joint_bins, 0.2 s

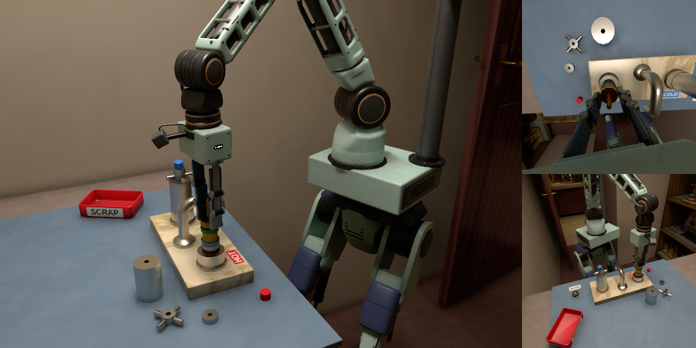R joints 30 25 31 106 -16 55 -164, 490 -39 160, -1 0 -100, -14 -99 0, 36. Torso joints 364. Base. Camera 992 601 581, -66 -65 -39, -70 71 0

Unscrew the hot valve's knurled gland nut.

142 133 146 127 118 131 103 0 128 128 128 128
